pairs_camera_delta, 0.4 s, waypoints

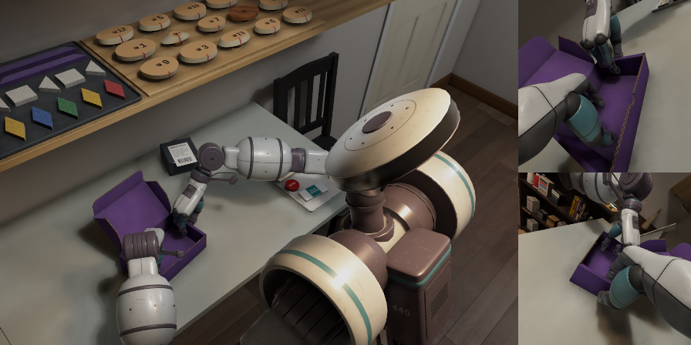R -236 180 1588, -15 77 62, -58 44 -68, 0, tips 22 44 152, 24 72 154, 9 57 76. L -317 273 1508, -8 71 70, 12 70 -70, 43, tips 22 -14 153, 22 -101 155, 9 -54 93. Base. Camera 2087, 7 -72 -69

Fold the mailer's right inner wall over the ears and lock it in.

R: position x=-1 y=-2 z=-1 rotation rx=-0.2 ry=+0.2 rz=-0.2 grip=+15 thumb thumb_x=+0 thumb_y=-11 thumb_z=+0 index index_x=-1 index_y=+11 index_z=+0 middle middle_x=+0 middle_y=-1 middle_z=+10 | L: position x=-2 y=+14 z=+13 rotation rx=+0.5 ry=-0.4 rz=-0.2 grip=-17 thumb thumb_x=+1 thumb_y=-7 thumb_z=+0 index index_x=-1 index_y=-2 index_z=+0 middle middle_x=+0 middle_y=+0 middle_z=+0 | base forward=+0 left=+0 turn_left=+0.0
